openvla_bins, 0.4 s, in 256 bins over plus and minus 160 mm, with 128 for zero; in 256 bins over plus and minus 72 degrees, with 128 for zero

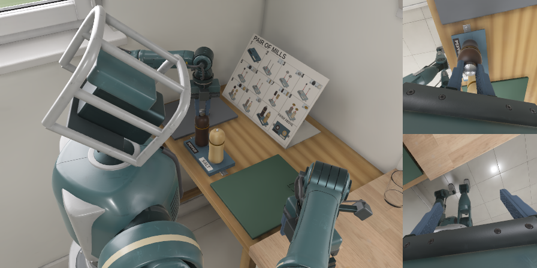R 193 235 728, -2 75 66, 32 63 -71, 110. L 3 -80 1316, -2 75 66, 99 -6 10, 24. Base. Camera 977, 2 -75 -66

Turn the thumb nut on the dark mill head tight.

128 128 128 128 128 128 255 128 128 128 127 167 162 0 128 128 128
